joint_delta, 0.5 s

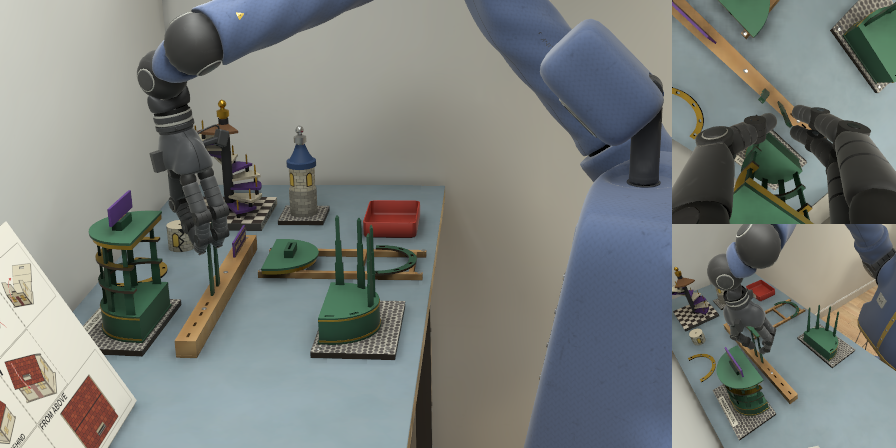R joints 143 -4 -130 86 -57 63 18, 715 129 930, -14 -6 -99, -91 41 10, 18, tips 0 -21 176, 15 20 178, -15 20 178. Torso joints 333. Base. Camera -379 1403 1543, 52 -79 -34, -84 -54 -4

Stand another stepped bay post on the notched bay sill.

R485508510514503473515499t500500500i500500500m500500500 B500500500
